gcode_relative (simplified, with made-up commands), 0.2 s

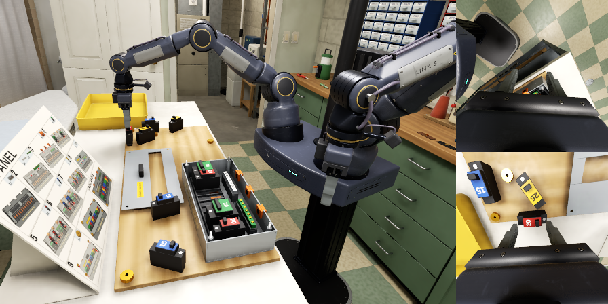R 576 -480 105, 0 0 -100, 26 96 0, 60. L 319 302 183, 0 0 -100, 82 57 1, 60. Base. Camera 792 628 532, -47 -75 -45, -86 51 6

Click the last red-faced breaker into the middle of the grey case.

T1 G91 G1 X0.1 Y0.7 Z-16.1
